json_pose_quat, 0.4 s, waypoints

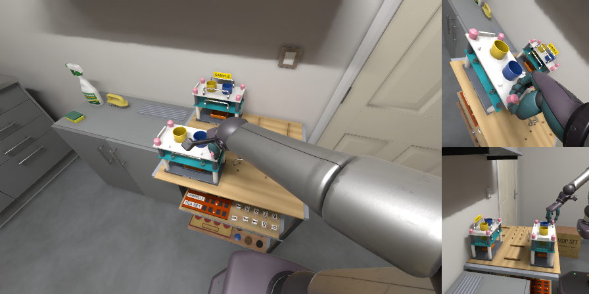R 384 308 1049, 3 4 -100, 85 53 5, 15, tips 15 29 124, 24 59 125, 6 58 125, -10 43 56, -22 42 51. Base. Camera 16 177 1517, 64 19 -75, 28 -96 0
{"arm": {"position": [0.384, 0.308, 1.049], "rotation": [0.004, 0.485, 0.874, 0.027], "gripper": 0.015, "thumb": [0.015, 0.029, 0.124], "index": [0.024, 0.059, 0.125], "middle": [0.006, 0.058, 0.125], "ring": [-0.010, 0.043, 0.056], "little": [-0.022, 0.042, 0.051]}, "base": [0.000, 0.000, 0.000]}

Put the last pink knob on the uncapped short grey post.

{"arm": {"position": [0.383, 0.309, 1.045], "rotation": [0.004, 0.485, 0.874, 0.029], "gripper": 0.000, "thumb": [0.016, 0.041, 0.121], "index": [0.022, 0.053, 0.123], "middle": [0.006, 0.051, 0.122], "little": [-0.022, 0.042, 0.050]}}
